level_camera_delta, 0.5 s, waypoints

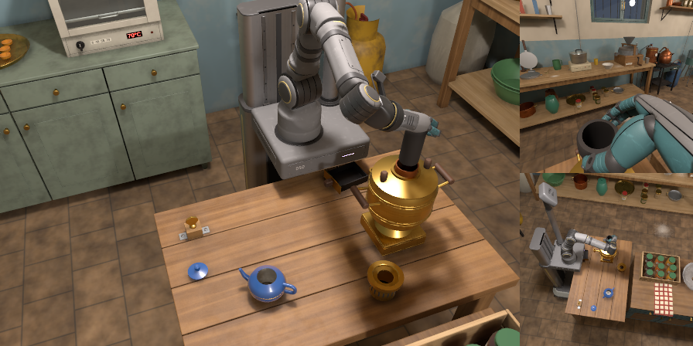R 334 682 870, 30 71 64, 91 0 -42, 49, tips 13 9 104, 17 70 105, 3 70 105. Base. Camera 1867, -2 68 73, 100 4 0

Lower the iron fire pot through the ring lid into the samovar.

R498552501497500499486t502525495i500482497m500491499
